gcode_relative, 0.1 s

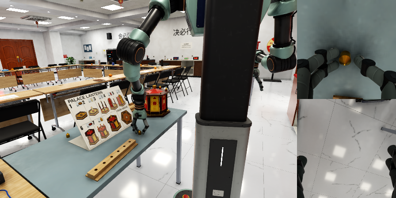R 453 -320 969, 0 0 -100, 0 100 0, 126, tips 0 -75 146, 12 74 147, -12 74 147. L 101 415 773, 0 3 -100, -25 -97 -3, 23, tips 0 21 146, 12 -20 147, -12 -20 147. Base. Camera -810 184 1249, 94 18 -28, 17 -98 -3

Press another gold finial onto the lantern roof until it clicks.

T2 G91 G1 X0.0 Y0.0 Z0.0 A0.0 B0.0 C0.0 S23.9
